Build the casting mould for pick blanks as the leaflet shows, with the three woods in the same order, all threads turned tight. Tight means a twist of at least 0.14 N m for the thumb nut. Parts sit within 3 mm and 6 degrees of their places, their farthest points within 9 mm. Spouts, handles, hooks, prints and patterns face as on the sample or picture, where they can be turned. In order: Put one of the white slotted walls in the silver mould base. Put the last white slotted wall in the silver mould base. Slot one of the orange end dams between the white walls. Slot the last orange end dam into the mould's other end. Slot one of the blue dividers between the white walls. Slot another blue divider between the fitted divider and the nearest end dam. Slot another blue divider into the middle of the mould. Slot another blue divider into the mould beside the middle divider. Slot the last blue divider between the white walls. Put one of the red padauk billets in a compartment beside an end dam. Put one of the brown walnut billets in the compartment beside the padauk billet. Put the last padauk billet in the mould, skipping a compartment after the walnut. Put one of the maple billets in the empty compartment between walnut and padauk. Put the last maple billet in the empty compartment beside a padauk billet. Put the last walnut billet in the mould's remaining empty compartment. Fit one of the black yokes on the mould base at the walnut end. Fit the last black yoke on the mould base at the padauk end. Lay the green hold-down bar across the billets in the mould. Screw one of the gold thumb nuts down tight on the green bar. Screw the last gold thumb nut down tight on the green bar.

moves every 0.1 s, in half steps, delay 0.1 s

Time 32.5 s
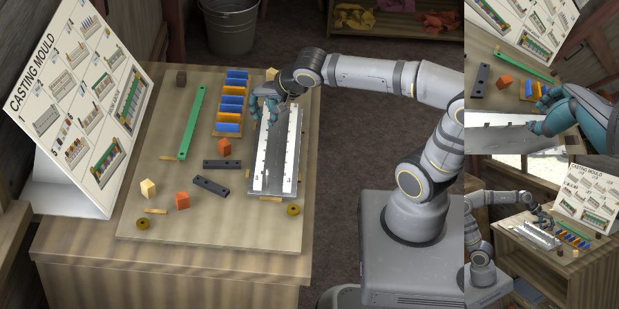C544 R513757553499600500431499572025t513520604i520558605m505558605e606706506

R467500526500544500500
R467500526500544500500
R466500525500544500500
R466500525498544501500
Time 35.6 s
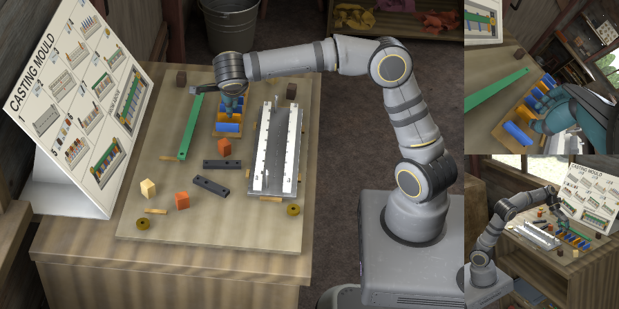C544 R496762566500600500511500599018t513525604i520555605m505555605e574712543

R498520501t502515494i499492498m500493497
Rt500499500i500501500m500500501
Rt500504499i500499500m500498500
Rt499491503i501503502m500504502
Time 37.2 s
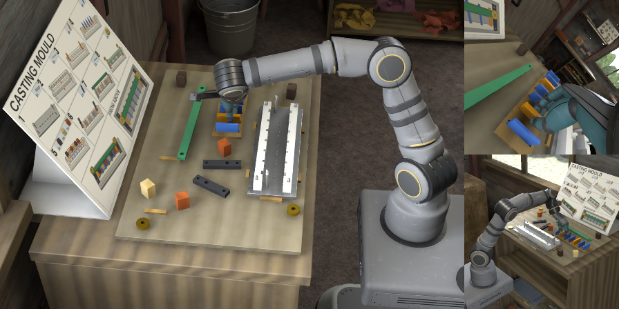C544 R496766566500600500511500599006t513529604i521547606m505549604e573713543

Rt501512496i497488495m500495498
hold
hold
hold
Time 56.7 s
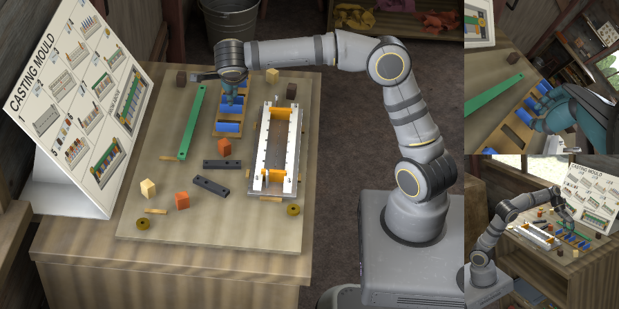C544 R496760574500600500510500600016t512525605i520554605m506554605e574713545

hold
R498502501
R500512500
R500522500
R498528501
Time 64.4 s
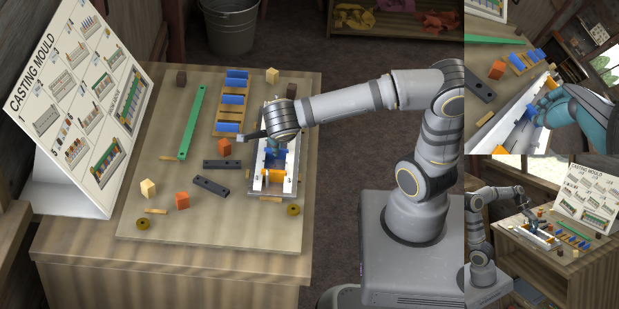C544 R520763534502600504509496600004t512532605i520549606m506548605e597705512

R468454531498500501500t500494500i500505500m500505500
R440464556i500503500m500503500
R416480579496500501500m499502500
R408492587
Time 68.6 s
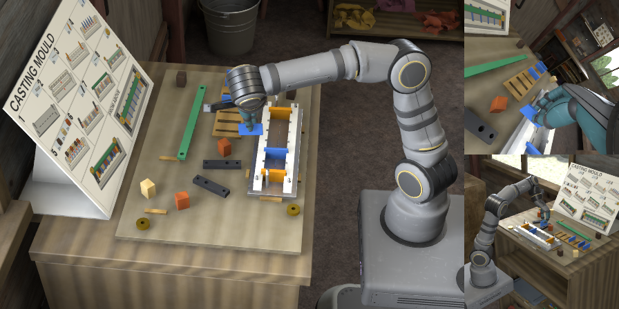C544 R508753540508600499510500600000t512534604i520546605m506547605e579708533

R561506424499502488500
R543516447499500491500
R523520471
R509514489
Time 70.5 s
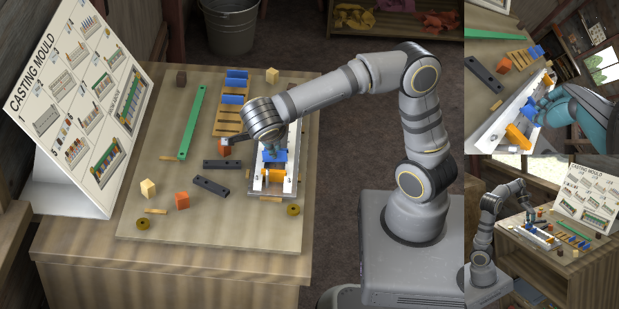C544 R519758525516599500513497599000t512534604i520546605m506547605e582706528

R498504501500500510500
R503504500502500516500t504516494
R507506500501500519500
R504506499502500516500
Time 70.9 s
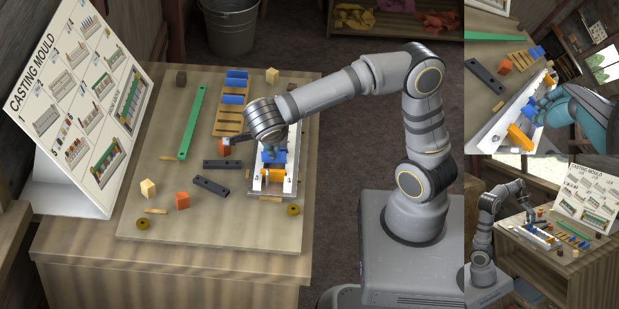C544 R518759526511599501514498599000t512534604i520546605m506547605e585705526

R503504500
hold
hold
hold
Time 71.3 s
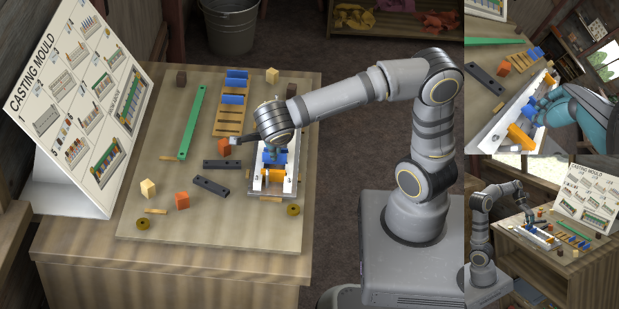C544 R519759525504600501514498599000t513534605i520546605m506547605e591704520

R501512502498498504500
R501522502496498505500
R503526500
R500524500
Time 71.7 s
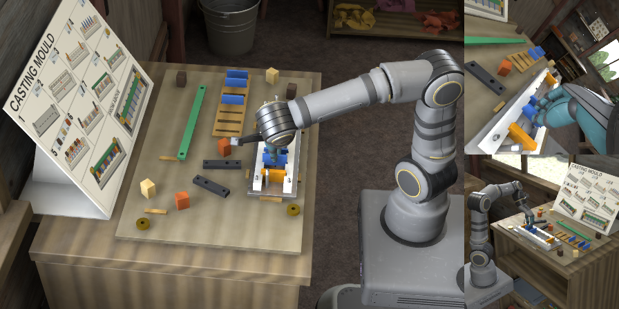C544 R519761525503600501513499599000t513534605i520546605m506547605e592704518

R498516501
hold
hold
R498502501t502513496i498494498m499494498
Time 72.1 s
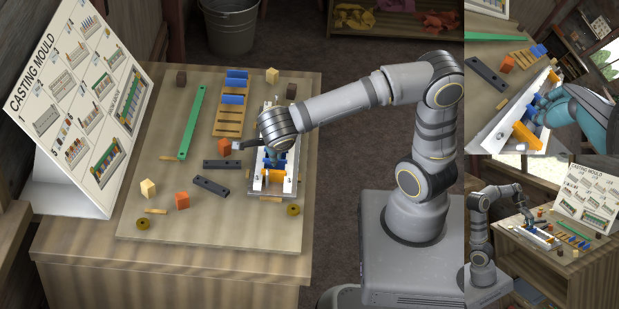C544 R519764525502600500513500599001t513533605i520547605m506547605e593704518

R498500501t501504498i499498499m500498499
Rt500499500i500501500m500501500
R498496501t500499500m500501500
R500478503t500498500i500502500m500502500
R497458512t500498500i500502500m500502500
R481454546t501494500i500505500m500505500
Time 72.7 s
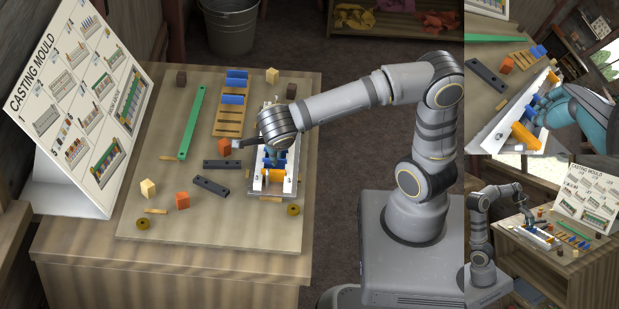C544 R519762526502600500513500599005t512531605i520549605m506549605e593704517

R467464584500500503500i500503500m500503500
R455482612t500497500i500502500
R453492621
R452498624
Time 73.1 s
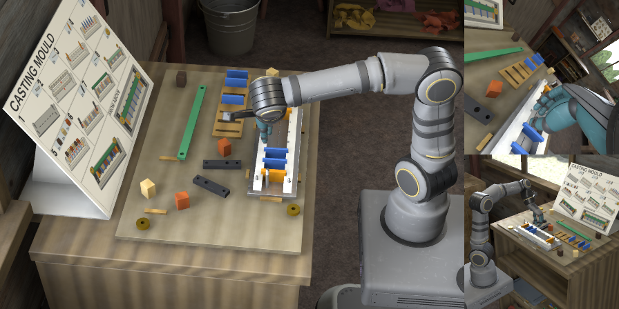C544 R513756540501600499513501599013t513526605i520552605m506552605e591704521

R450500625501498502500e458516578
R450502625
R450502625
R451502623501498502500
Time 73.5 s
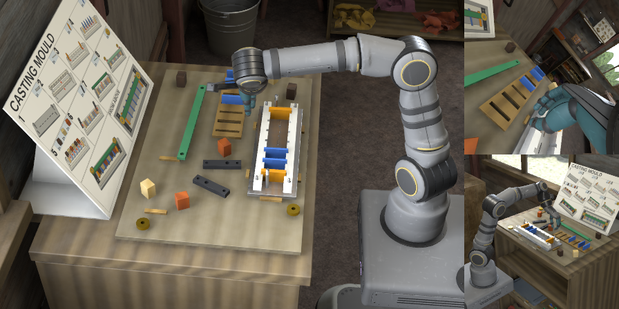C544 R505756562501600499512501599013t513526605i520552605m506552605e583707534

R453506616
R465520588
R477532554
R489526523
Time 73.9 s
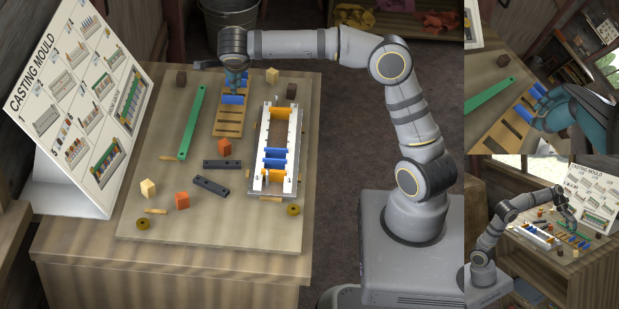C544 R497758581501600499512501599013t513526605i520552605m506552605e575713545

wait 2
R500500500
hold
R500502500
R498512501
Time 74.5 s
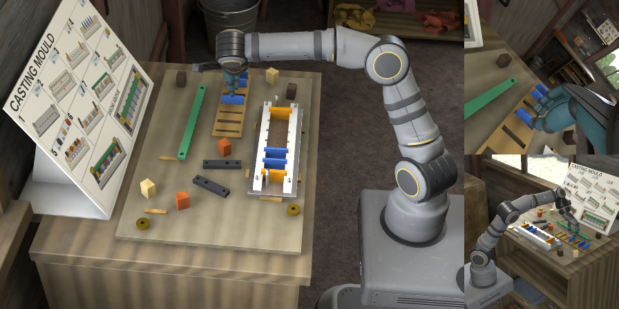C544 R496760583500600500511500599013t513526605i520552605m506552605e574714547

R498522501
R498530501e500504510
R500528500e500504510
R500520500
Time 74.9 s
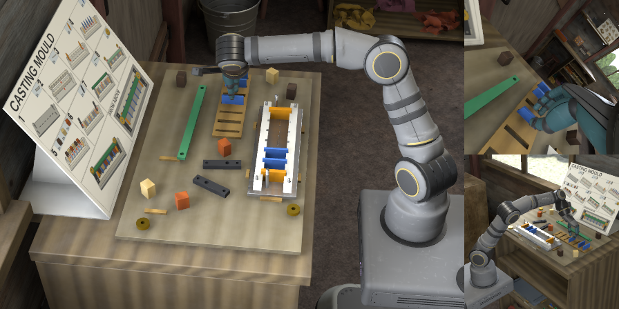C544 R496764583500600500511500599013t513526605i520552605m506552605e574714547

hold
hold
hold
Rt500505500i500497500m500497500
Rt500507500i500495500m500495500
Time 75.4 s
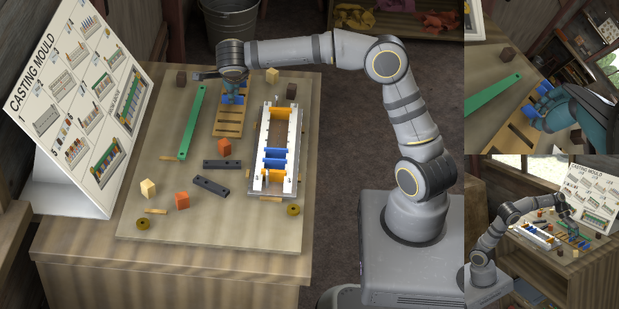C544 R496766583500600500511500599013t513526605i520552605m506552605e574715548

R500500500i500495500m500495500
Rt500506500i500495500m500495500
Rt500502500i500494500m500495500
R498502501t500506498i499498499m499498499
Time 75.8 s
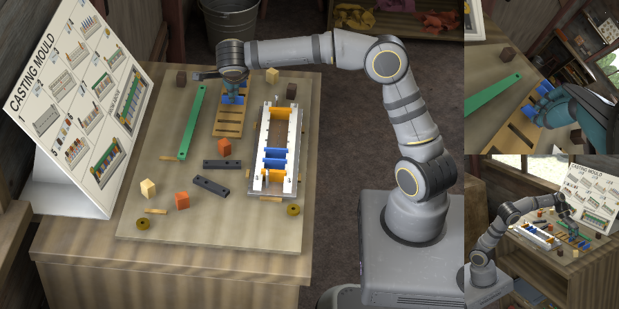C544 R496766583500600500511500599003t513532605i521548606m506548606e574715548

R498502501t501513495i498496498m499496497
Rt502519492i498494497m499494496
R500500500i498493496
R500498500i498492496m499492496
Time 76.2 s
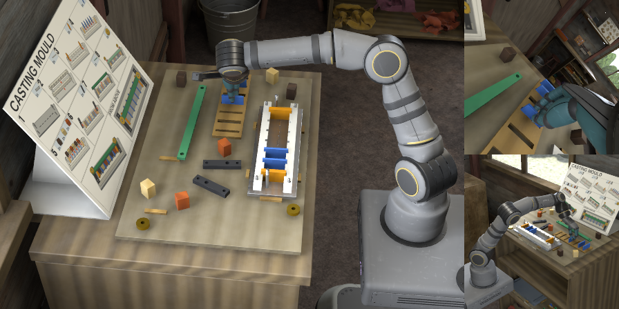C544 R496766583500600500511500599001t512534605i520547606m505547605e574715548

R500490500t502515494
R500470500
R504450495
R518436470500500497500
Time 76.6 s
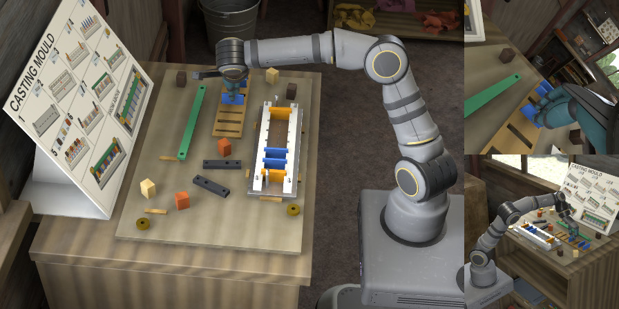C544 R496765583500600500512500599000t512534604i520547605m505547605e574715548

R533432444500500493500
R549450415500500490500
R560474399499500488500
R564494391498500487500
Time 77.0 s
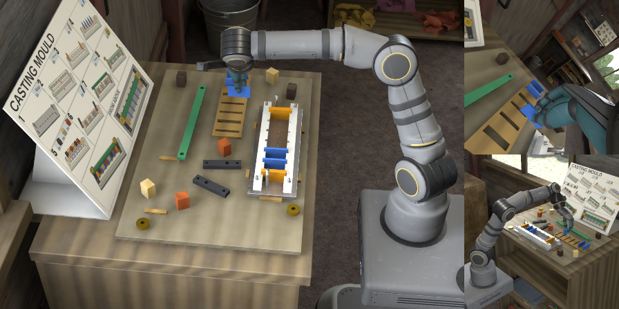C544 R501754574503600500511500599000t512534604i520547605m505547605e578710542

R565500388498500487500
R565500388498500487500
R564502394498500487500
R550512416497500490500
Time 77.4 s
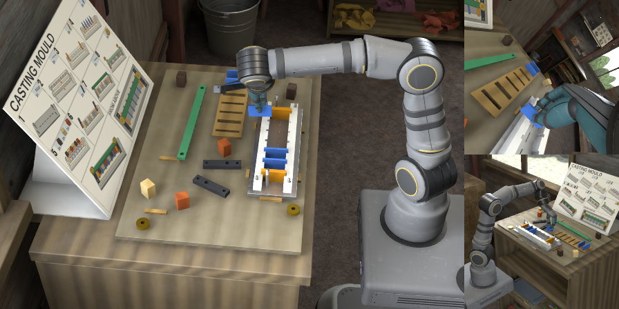C544 R513753555510599500511499599000t512534604i520547605m505547605e586705529

R531522445497500492500
R516520474
hold
hold
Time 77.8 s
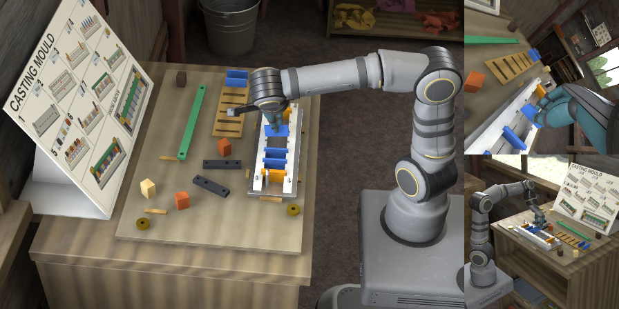C544 R520756543515599499511500599000t512534604i520547605m505547605e591704521

hold
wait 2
Rt501515494
hold
hold
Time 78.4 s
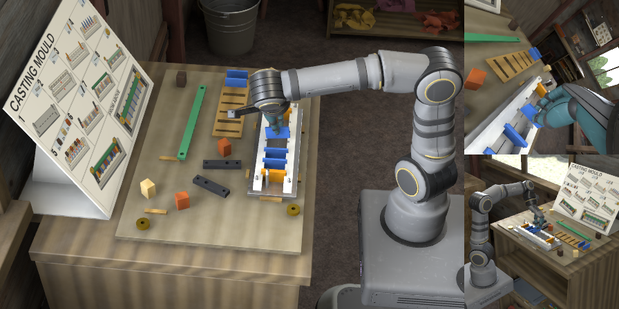C544 R520756542515599498511500599000t512534604i520547605m505547605e591704521

R499500498502498499500
R499502498503496498500
R499502498503494498500
R497502500503496498500
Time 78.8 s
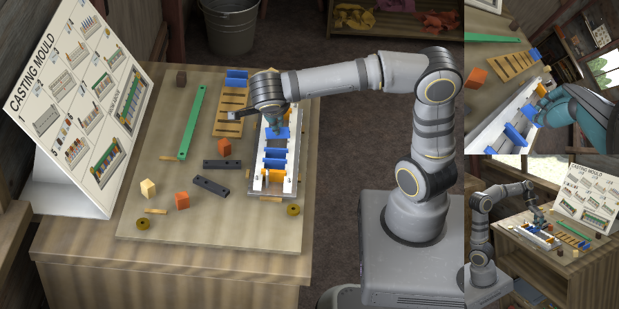C544 R520756542516599500509499600000t512534604i520547605m505547605e591704521

R497502500
R498504501502498499500
R498506501
R500508500
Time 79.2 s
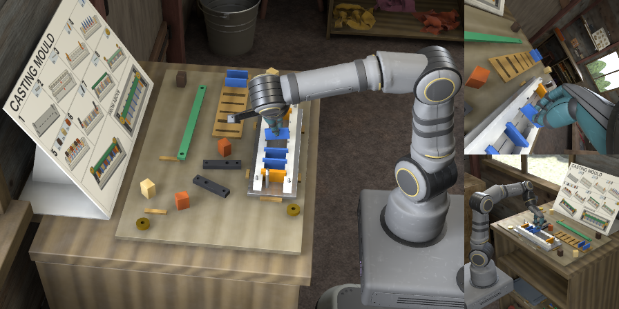C544 R520757542517599501508497600000t512534604i520547605m505547605e591704521

R498510501
R498508501
R497506502
R496504501500500503500
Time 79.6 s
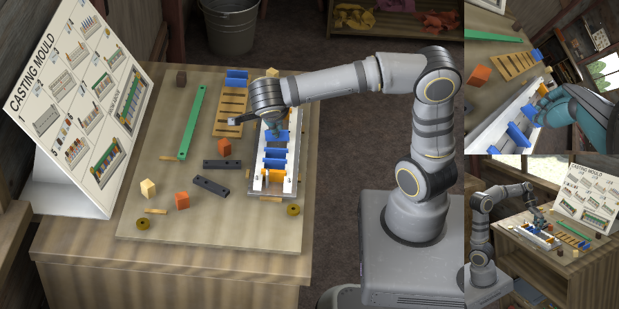C544 R520758542517599501507497600000t512534604i520547605m505547605e591704521

R498504501500500510500
R503504500502500516500e529500449
R504506499501500519500
R504506499502500516500
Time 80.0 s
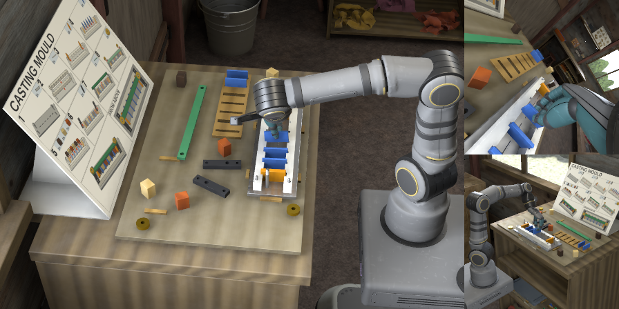C544 R520759542511599502507497600000t512534604i520547605m505547605e593704518

R503504500
hold
hold
hold
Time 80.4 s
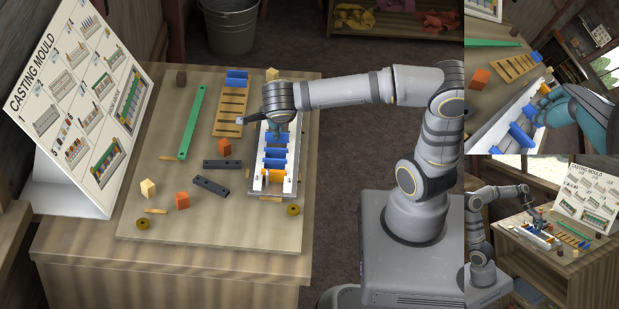C544 R521759542505600502508497600000t512534604i520547605m505547605e597705511

R501508502498500504500
R501514502498500507500
R503518500499500508500
R501518502498500507500
R500518500
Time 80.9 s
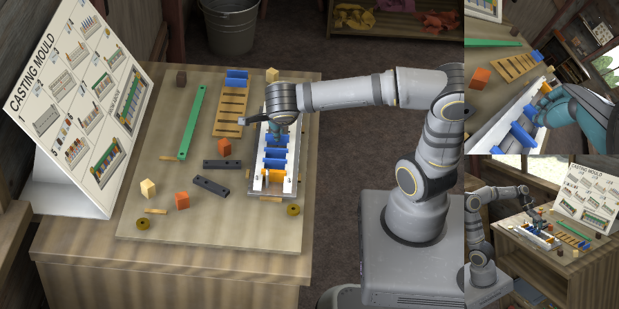C544 R521761542502600502508498600000t512534604i520547605m505547605e598705509

R498516501
hold
hold
hold
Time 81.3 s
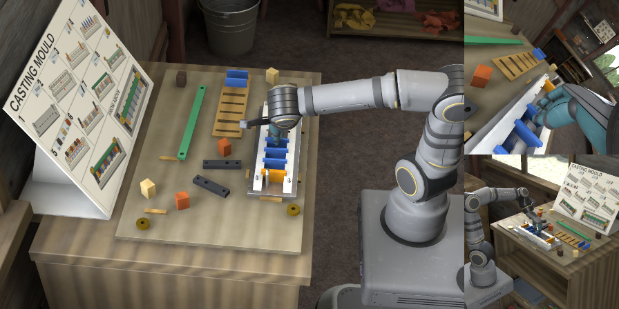C544 R521764542500600501508499600000t512534604i520547605m505547605e599705508

Rt500507497i499496498m500496498
R498500501t500499500i500499500m500499500
Ri500501500m500501500
R498496501t500499500i500502500m500502500
R500476503t500499500i500502500m500502500
R497456512t500498500i500503500m500503500
R481452546500502500500t501494500i500504500m500504500
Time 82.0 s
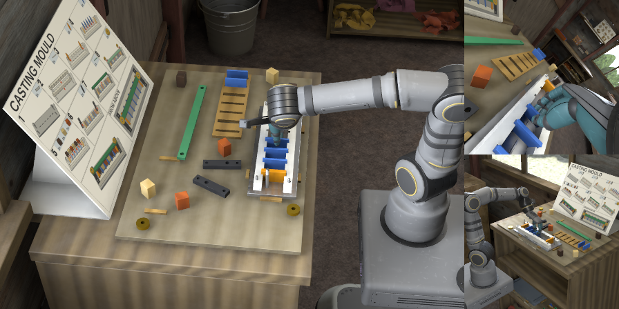C544 R521763542500600501508499600005t512532605i520549605m505549605e599705508

R467466584t501495500i500502500m500503500
R455482612m501501500
R453494621500502500500
R452498624
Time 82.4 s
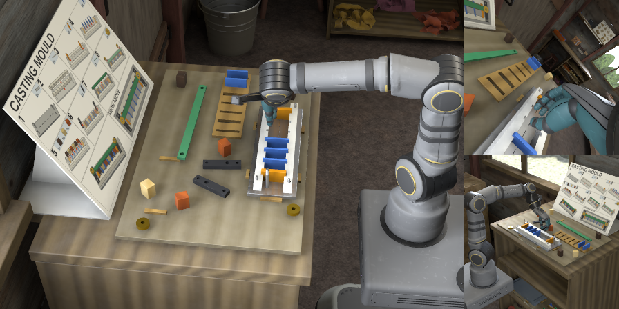C544 R516756554501600500509500600013t512527605i520552605m505552605e594704516

R450502625
R450502625501502502500
R449502624e447538601
R451502623501502502500
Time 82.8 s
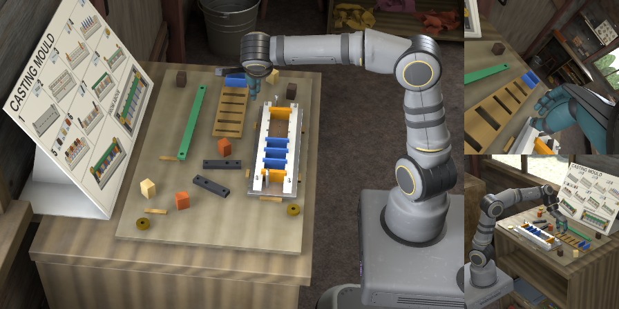C544 R508756576501600500510500600013t512526605i520552605m506552605e585707535

R453506616
R465520588
R477532554
R488526524
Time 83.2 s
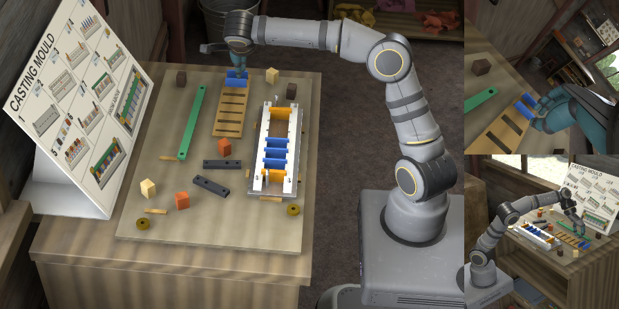C544 R500757596500600500511500599013t512526605i520552605m506552605e575715550

hold
R498502501500500500500
hold
hold
R500512500
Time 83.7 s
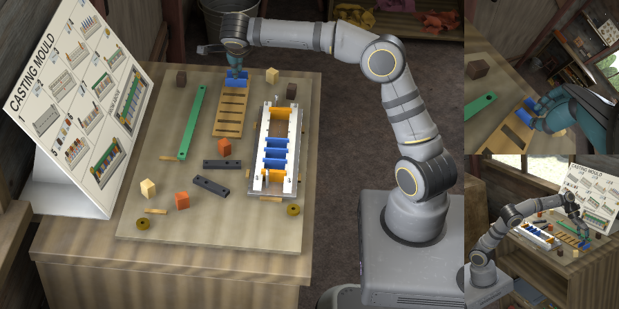C544 R498760599500600500511500599013t512526605i520552605m506552605e574717552

R499522498
R500530500
R500528500
R500520500
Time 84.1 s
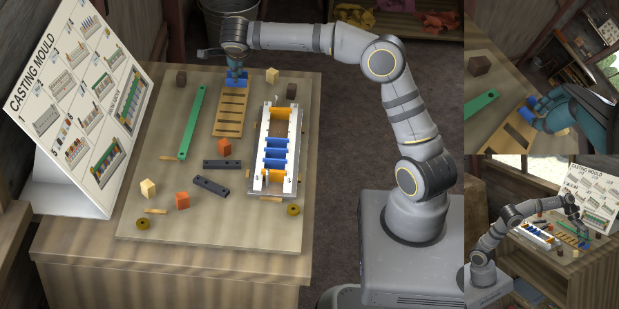C544 R498763599500600500511500599013t512526605i520552605m506552605e574717552

hold
hold
hold
R498500501t500503500i500498500m500497500
R498502501t500506500i500496500m500495500
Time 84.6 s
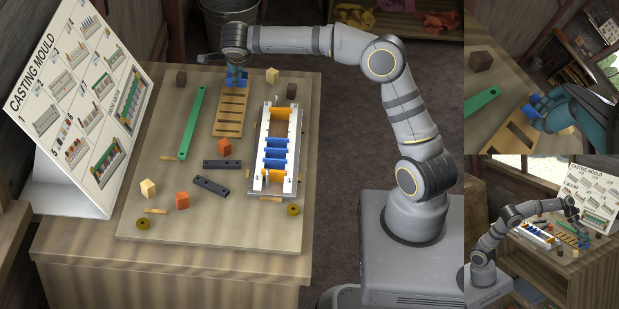C544 R498766599500600500511500599013t512526605i520552605m506552605e574717552

Ri500496500m500495500
Rt500505500i500496500m500495500
Rt500505500i500495500m500495500
Rt500500499i500495500m500500499
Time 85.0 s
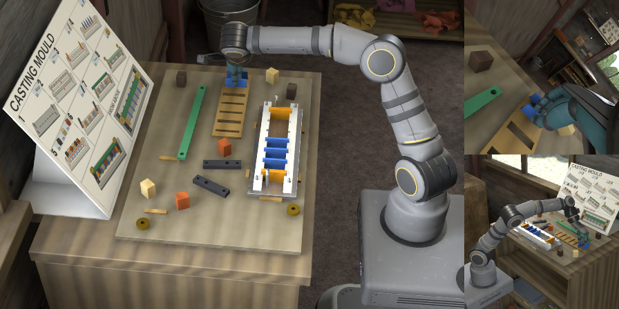C544 R498766599500600500511500599004t512531605i520548605m506547606e574717552

Rt500504499i500499500m500498499
Rt501511496i499497498m499495497
R500498500t502517494i499495497m499492497
R500490500t502518493i498493497m499492496
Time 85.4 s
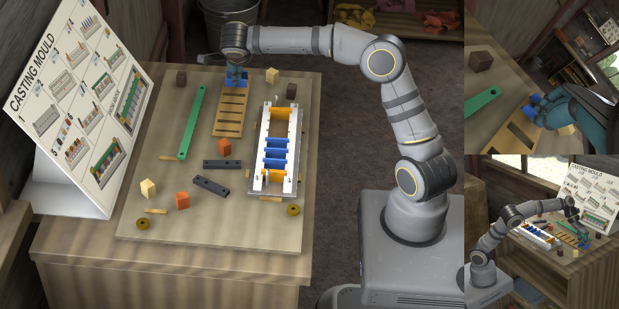C544 R498766599500600500511500599002t512532605i520546606m506546605e574717552

R500472500
R501454494
R511436475500498497500t502516494m499492496
R524430448499500496500i499492497e522476472
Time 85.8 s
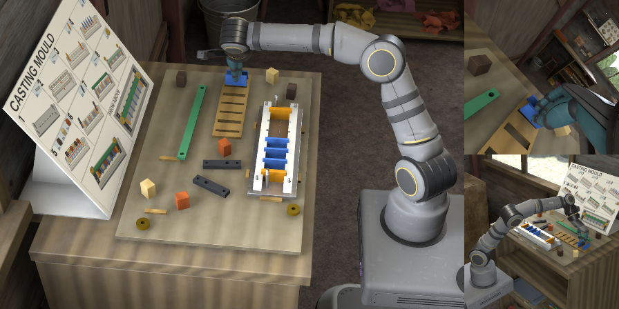C544 R498762599500600500511500599001t513533604i519547605m505546605e574716551

R538446420500500493500e535468460
R545472403499502491500
R551492393499500488500
R551498391499500488500
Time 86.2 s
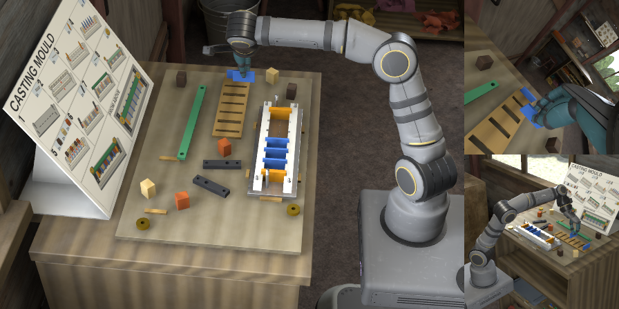C544 R504753587503600500510500599001t513533604i520547605m505546605e579711545

R553500389499500488500
R552500388497502490500
R551500391497502490500
R549502397497502490500
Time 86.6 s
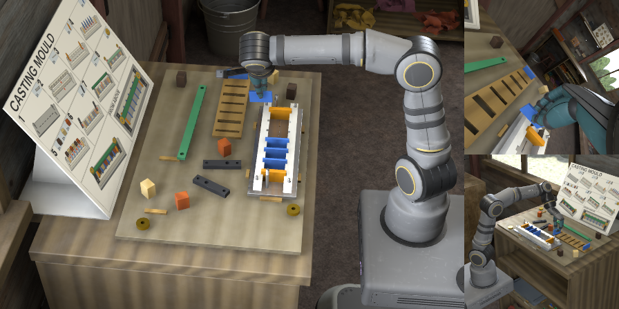C544 R513753567510600500510499599000t513533604i520547605m505546605e587706531

R538512420497500490500
R524522448
R511520477
R504510492
